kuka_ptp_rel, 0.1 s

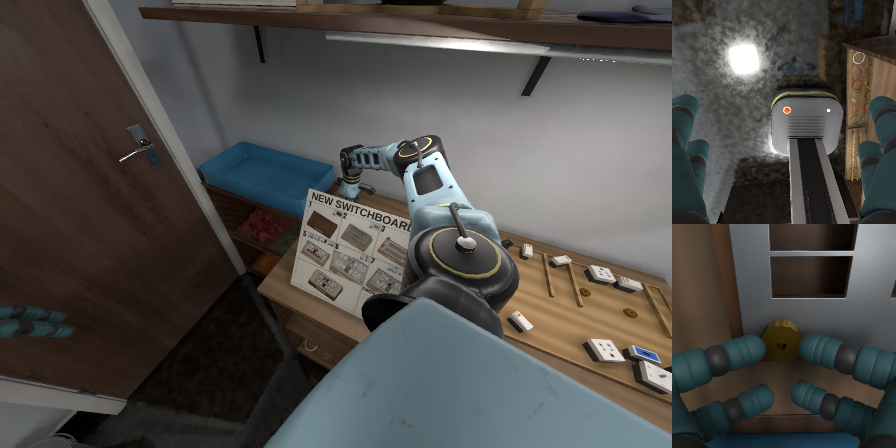R joints 84 70 -116 49 -68 63 56, 439 -624 42, 3 1 -100, -15 99 0, 18, tips 18 -18 108, 19 16 108, -19 12 110, -19 -14 107. L joints 118 30 -115 84 -65 83 -42, 524 142 270, 0 0 -100, 0 -100 0, 112, tips 19 66 131, 19 -66 131, -19 -66 131, -19 66 131. Torso joints 704. Base. Head -54 46. Camera 102 -67 625, 40 -57 -72, -81 -58 0

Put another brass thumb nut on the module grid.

R: PTP_REL {A1 0.94, A2 0.16, A3 -1.61, A4 0.42, A5 -0.11, A6 -0.71, A7 11.55}
R: GRIP(3.1)
